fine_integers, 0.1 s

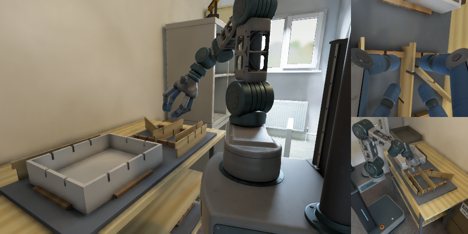R 354 -309 1021, 53 17 -83, 55 -81 18, 45, tips 0 -32 158, 32 0 157, 0 32 157, -32 0 157. Base. Camera 128 502 1189, 24 -94 -23, -97 -25 -1
35361,-30928,102052,28446,9533,9076,4460,0,-3181,15769,3173,0,15735,0,3178,15738,-3179,0,15737,0,0,0

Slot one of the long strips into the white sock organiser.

32509,-32355,99414,29160,9197,5306,4473,0,-3171,15738,3190,0,15726,0,3197,15727,-3190,0,15726,-4,0,-2
